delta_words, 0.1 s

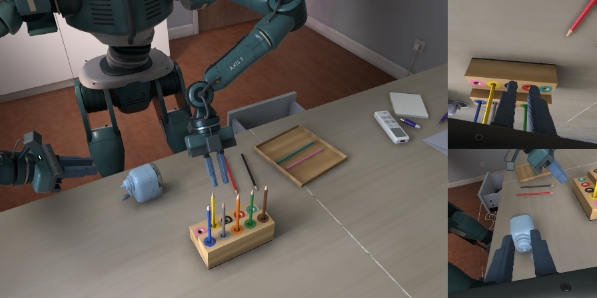R -300 589 630, 76 42 50, 54 1 -84, 22. L -10 663 660, 23 83 -51, 94 -5 33, 16. Base. Camera 762, 0 65 76, 100 0 0

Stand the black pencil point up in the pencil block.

R right 0 L right 15 up 5 away 20 tipaway 9 tipleft 3 B500500500
